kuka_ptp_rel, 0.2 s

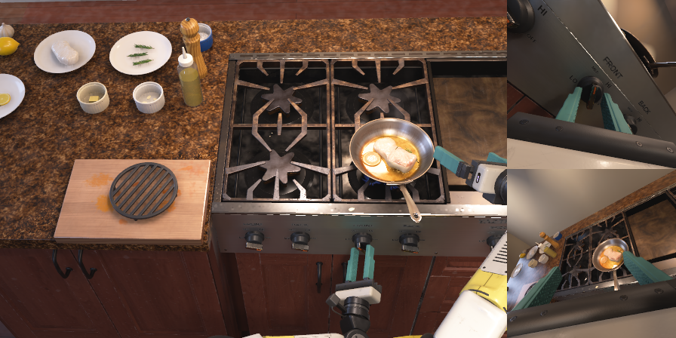R joints 83 -48 2 133 58 61 127, 312 -377 1308, 80 -34 -50, -55 -76 -35, 110. L joints 13 106 43 117 -47 -70 -30, 479 -305 810, 61 -79 4, -66 -48 58, 36. Camera -53 411 2348, 49 -36 -80, -66 -75 -7

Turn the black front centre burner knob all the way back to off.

L: GRIP(33.5)
